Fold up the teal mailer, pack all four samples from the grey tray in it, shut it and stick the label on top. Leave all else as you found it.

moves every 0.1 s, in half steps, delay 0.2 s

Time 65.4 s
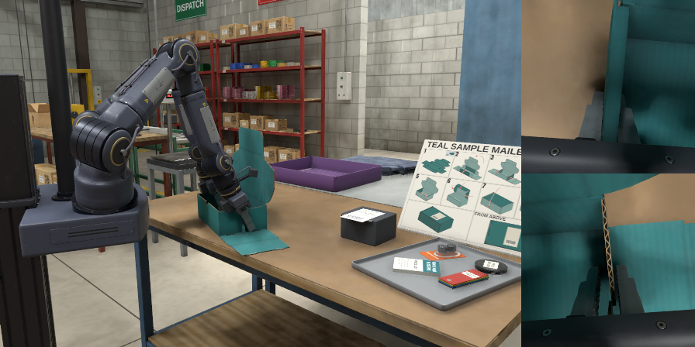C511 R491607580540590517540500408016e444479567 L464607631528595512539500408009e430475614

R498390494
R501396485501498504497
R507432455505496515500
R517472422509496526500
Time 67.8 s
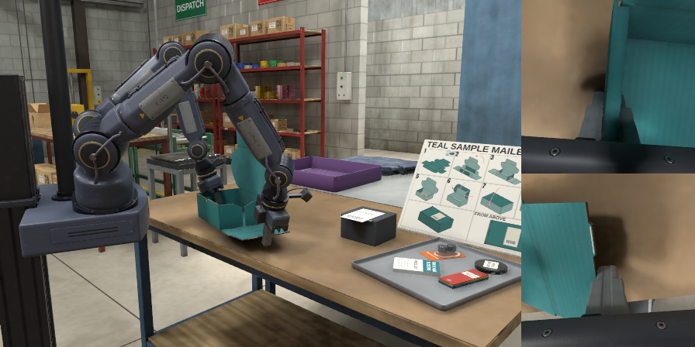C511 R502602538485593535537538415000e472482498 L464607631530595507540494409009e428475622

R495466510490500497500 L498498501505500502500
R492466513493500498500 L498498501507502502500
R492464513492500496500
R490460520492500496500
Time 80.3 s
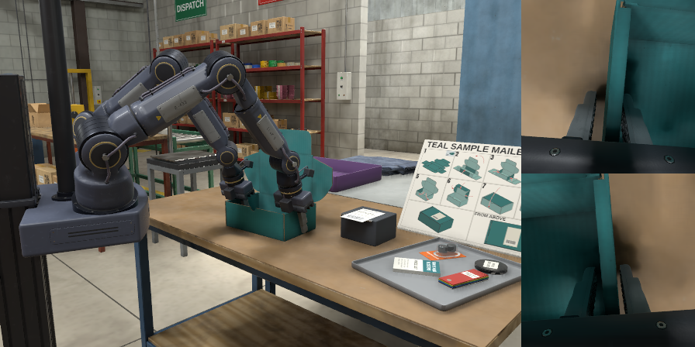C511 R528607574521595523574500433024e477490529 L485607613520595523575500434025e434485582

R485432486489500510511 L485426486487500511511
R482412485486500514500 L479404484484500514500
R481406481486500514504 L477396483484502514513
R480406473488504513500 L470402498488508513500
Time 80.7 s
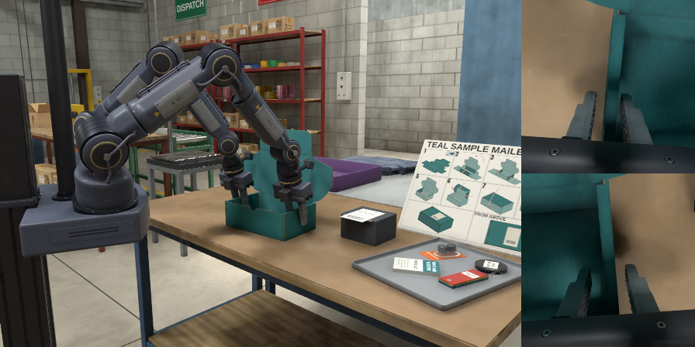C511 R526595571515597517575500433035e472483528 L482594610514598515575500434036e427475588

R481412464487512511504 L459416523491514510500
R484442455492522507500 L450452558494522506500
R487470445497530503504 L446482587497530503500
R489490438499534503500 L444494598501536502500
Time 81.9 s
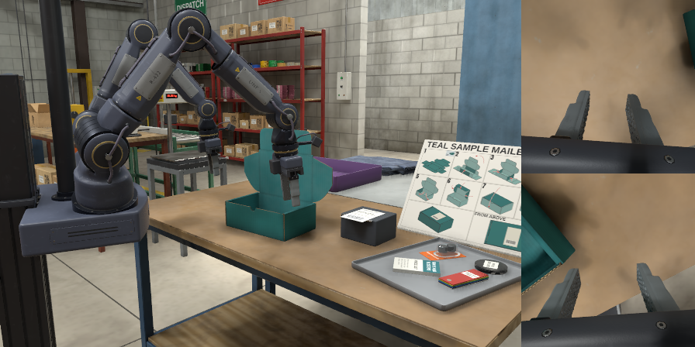C511 R520577540510599503526500403059e459466518 L458576643510599503538499407038e404458625

R491498444498532501500e490492497
R492498465498522501500
R495498487
hold
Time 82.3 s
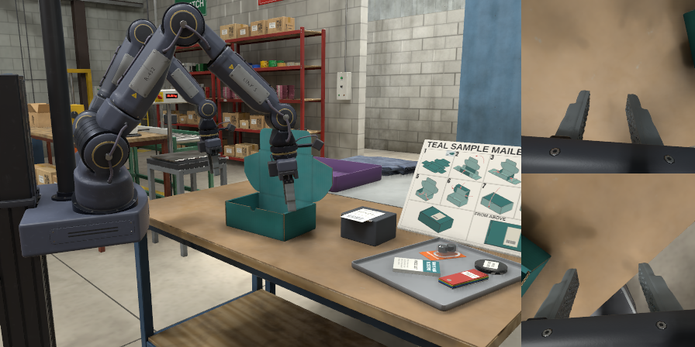C511 R518577528510599500502500400063e456464516 L458576643510599503538499407038e405458625

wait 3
L499498498
hold
hold
L499500498
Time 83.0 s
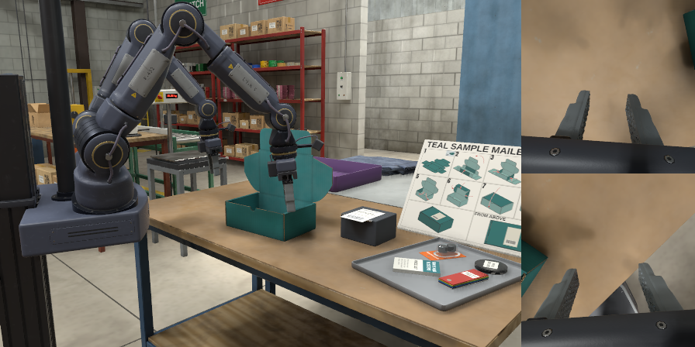C511 R518576527510599500500500400063e456464515 L458576643510599503538499407038e405458624

hold
B500499501
B501494506
B503483517
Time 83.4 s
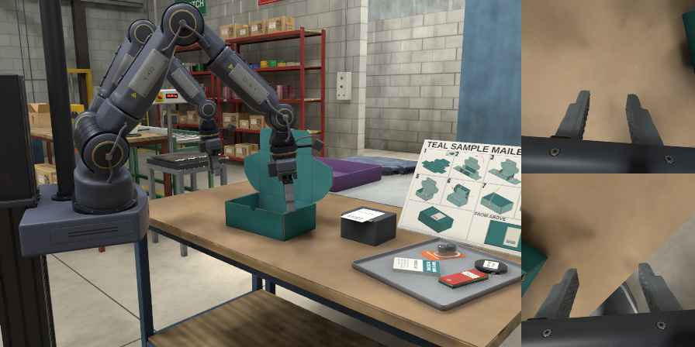C511 R518576527510599500501500400063e456464515 L458576643510599503538499407038e405458624

B505470529
R502502495502500499500 B507459540
B508450548
R498498501 L497498499 B510442557
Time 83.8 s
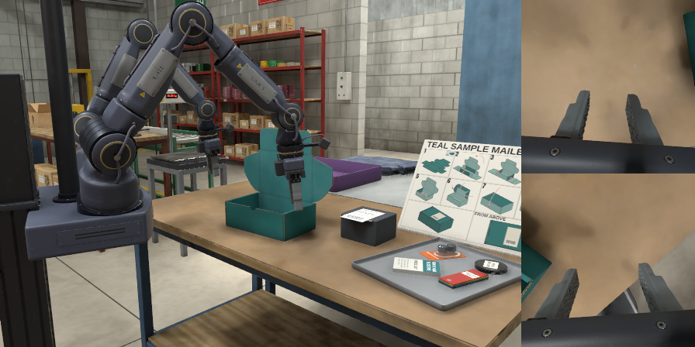C511 R526577529511599501508500400063e465464512 L457576640510599504545499411038e405458617

B512437562
B513437562
B513435564
B511440559
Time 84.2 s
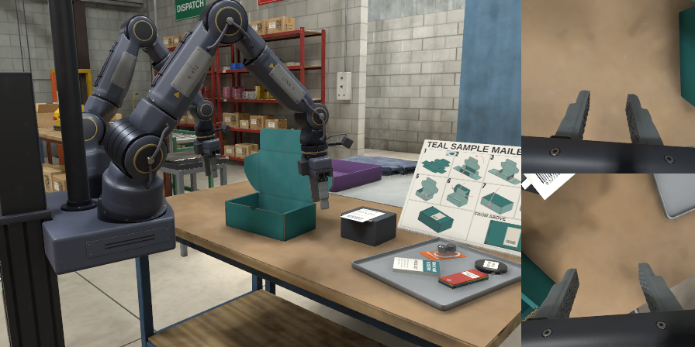C511 R540576534510599503523500403063e480464508 L456576632509599506558499418038e407458605

B510444555
B508453546
B507463537
B504475525
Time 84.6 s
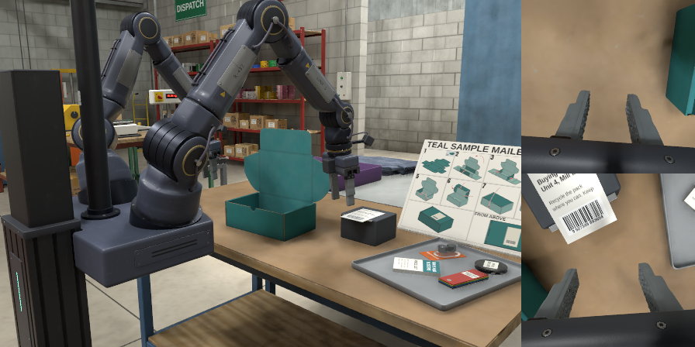C511 R557577542510599505541500409063e505464506 L456576624508599507572500431038e414458585

L494500502500500500500 B502487512
hold
hold
hold
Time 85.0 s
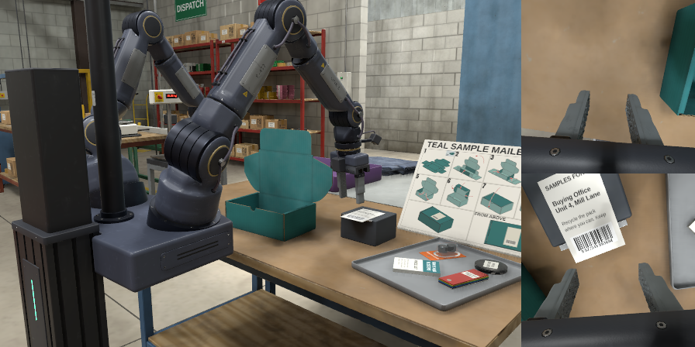C511 R561577545509599505545500411063e511464507 L456576622507599508575500434038e416458581

hold
hold
hold
hold
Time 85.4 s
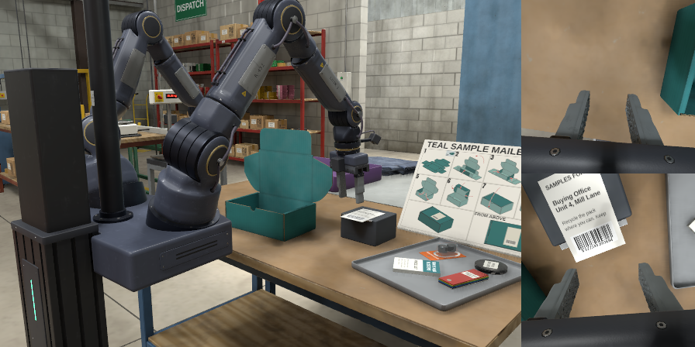C511 R561577545510599505545500411063e511464506 L456576622507599508575500434038e416458581

R523500464
R551502429
R565504409
R564504411
R562506412
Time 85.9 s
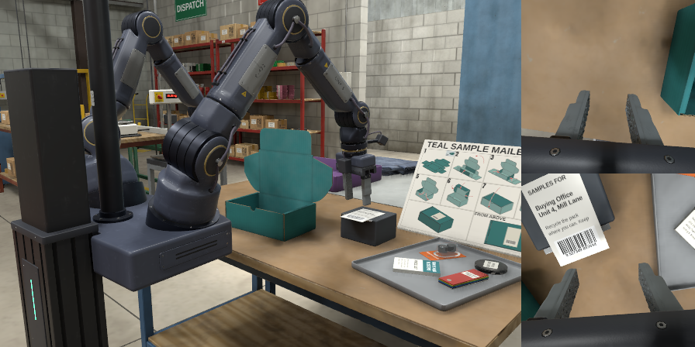C511 R568577536510599505545500411063e515465501 L456576622507599508575500434038e416458581

R562506412
R562506412
R562506412500502500500
R562504412
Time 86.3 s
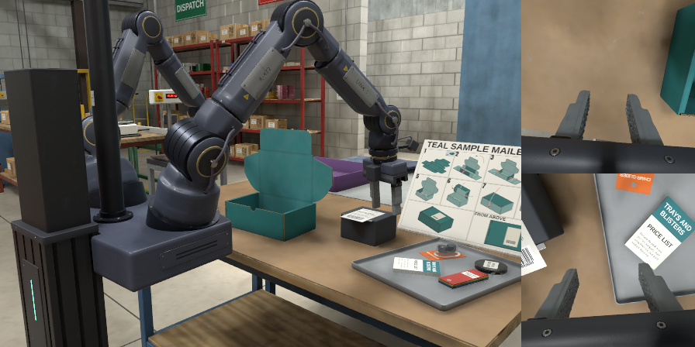C511 R580578520509599505545500411063e520468494 L456576622507599508575500434038e416458581

R563504414
R561504415
R561506415
R561504415
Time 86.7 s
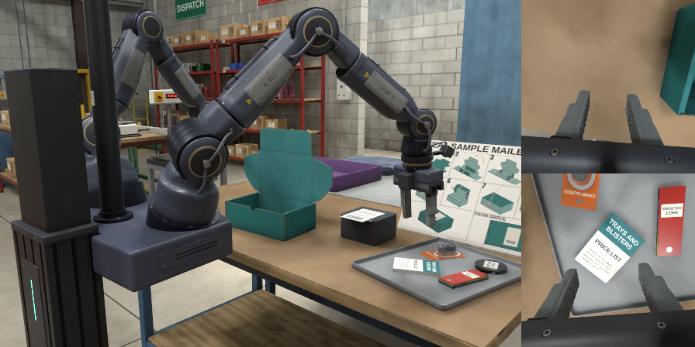C511 R594580502509599505544500410063e527474487 L456576622507599508575500434038e416458581

R558504418
R535502449
hold
hold
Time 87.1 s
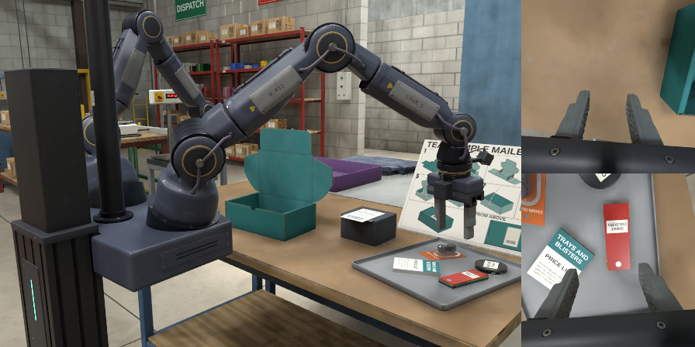C511 R608581484509599505544501410063e535482480 L456576622507599508575500434038e416458581

hold
R497498499
hold
R499516503
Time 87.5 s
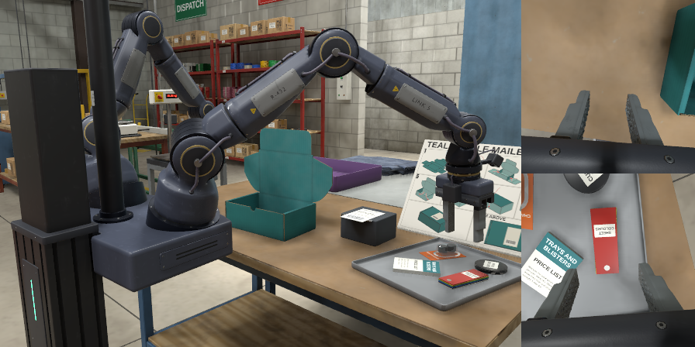C511 R609581482509599505544500410063e536484479 L456576622507599508575500434038e416458581

R502550506499502498500
R505576509
R505582509
R505572509
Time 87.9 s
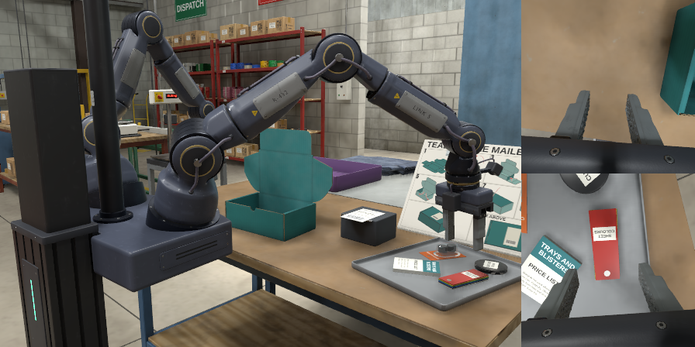C511 R610589482510599505543500410063e537486480 L456576622507599508575500434038e416458581

R505562507
R504550505
R503540503
R503522501
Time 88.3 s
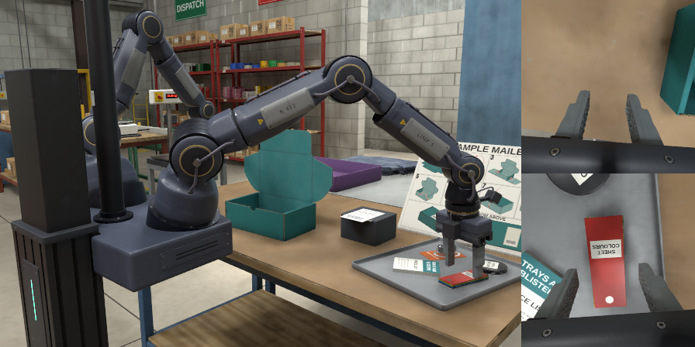C511 R612604484510599505543500410063e543497481 L456576622507599508575500434038e416458581

hold
hold
R497498499500502500460
R497498499500502500460
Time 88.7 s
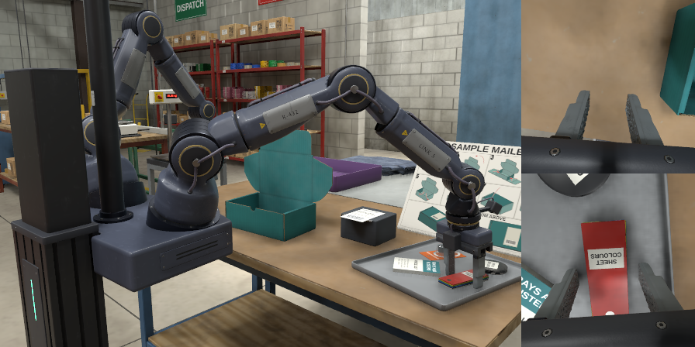C511 R612609484510599505543500410063e545501482 L456576622507599508575500434038e416458581

R497498499500500500460
R497496499499500498460
R498496501499500498460
R498498501500500500490
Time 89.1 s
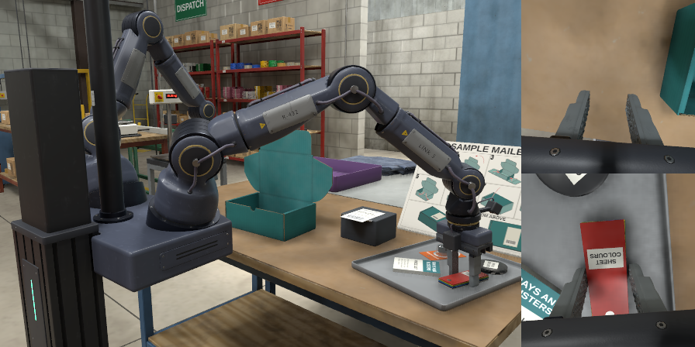C511 R612609484510599504543500410040e545501482 L456576622507599508575500434038e416458581

R498498501500500500490
R496498499500500500490
hold
hold
hold
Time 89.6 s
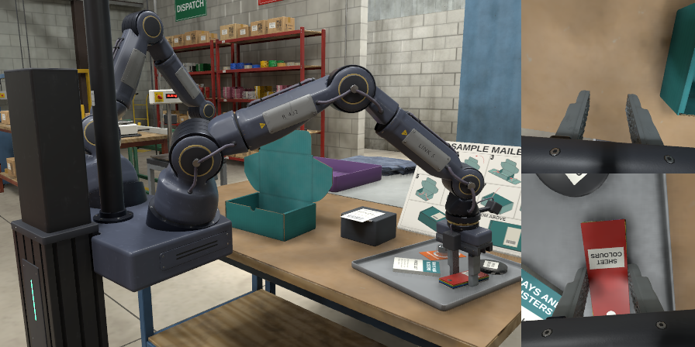C511 R612609484510599504543500410040e545501482 L456576622507599508575500434038e416458581

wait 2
R495466498
R490434495
R485404495
R480394497
R466394506500498500500
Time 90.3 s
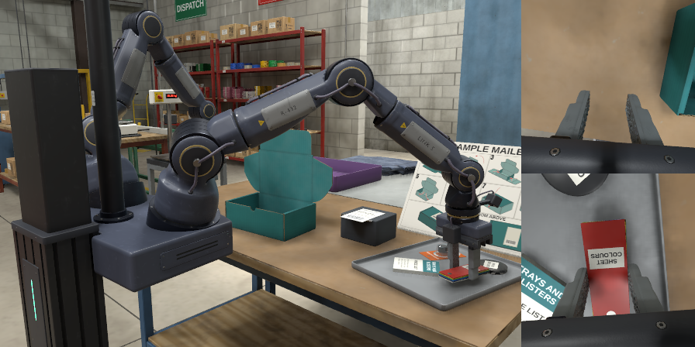C511 R612602484510599504543500410040e543496481 L456576622507599508575500434038e416458581

R446410521500496500500
R423444540500494500500
R409478554499492503500
R403496562499490503500
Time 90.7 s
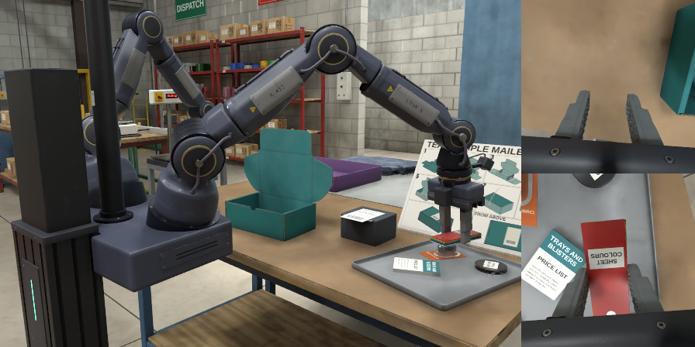C511 R603580486511599505544499410040e530476481 L456576622507599508575500434038e416458581

R400498565500490500500
R403498562500490500500
R403500566500490500500
R408500569501492502500
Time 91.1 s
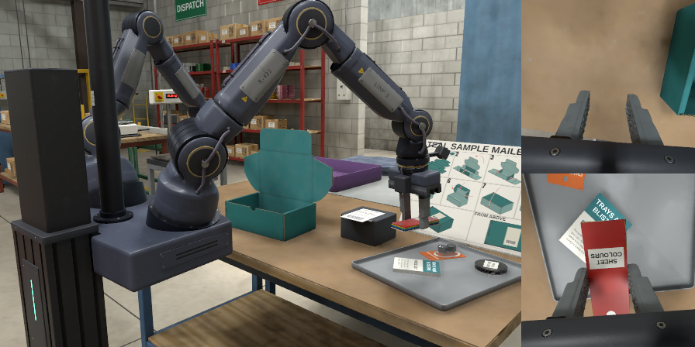C511 R585579497510599505550499413040e522468483 L456576622507599508575500434038e416458581

R409500573501492502500
R414500575500490500500
R414500579500490500500
R419500582500490500500
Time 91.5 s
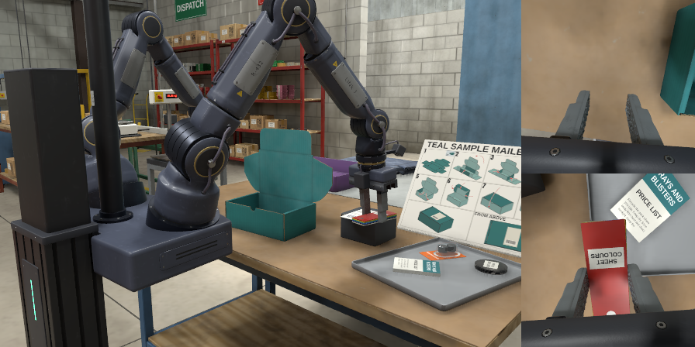C511 R563580514509599505556499417040e512461488 L456576622507599508575500434038e416458581

R420500586501490502500
R424500591501490502500
R430502589500492500500e475498560
R435502591502492499500e473502562
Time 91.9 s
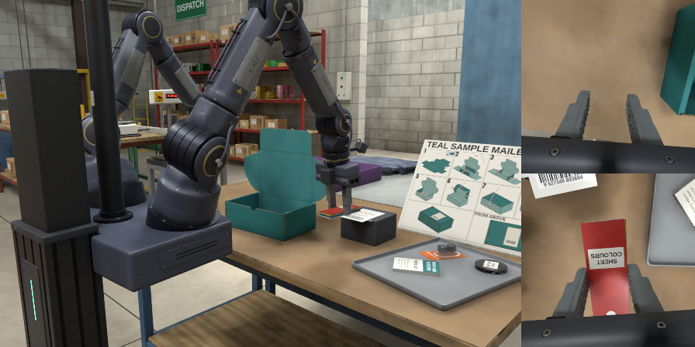C511 R548580529509599506561499421040e508459494 L456576622507599508575500434038e416458581

R436500595502490499500
R440500595500490500500
R442500599500490500500
R446500600501490502500
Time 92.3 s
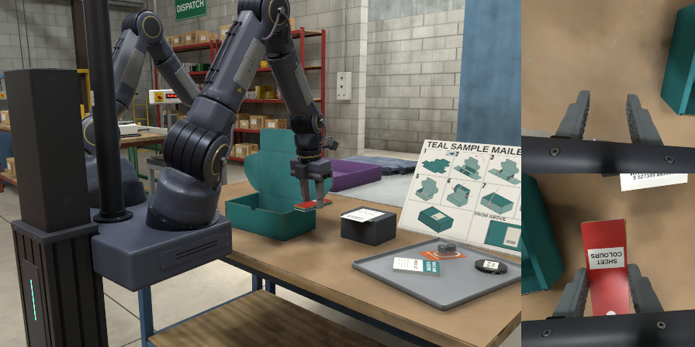C511 R532581551509599507567499426040e500459510 L456576622507599508575500434038e416458581

R446500600503490501500
R447500602502490499500
R449500595500492500500
R467500556
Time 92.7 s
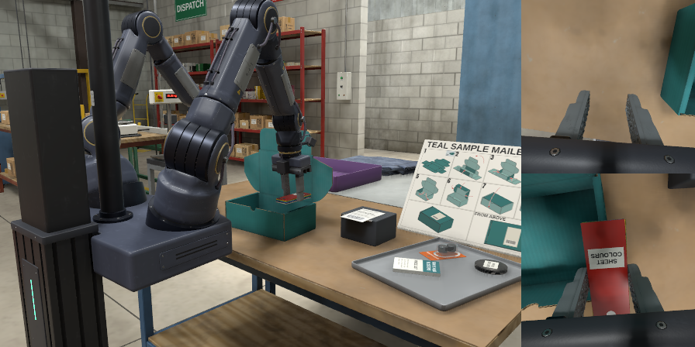C511 R522581570508599507572499430040e496462520 L456576622507599508575500434038e416458581

R488498519502498499500
hold
hold
hold
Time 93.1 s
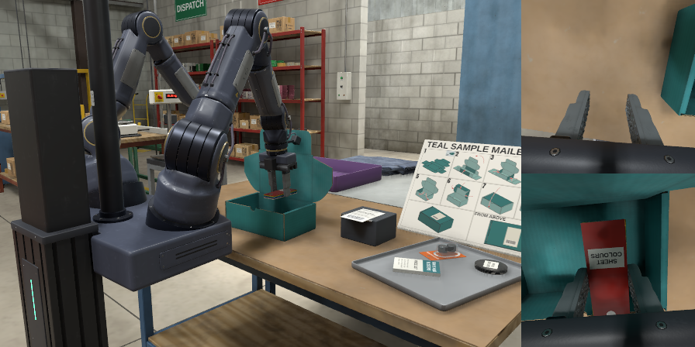C511 R514581583508599507574499433040e492466528 L456576622507599508575500434038e416458581

hold
R501498497
R503498497
hold
hold
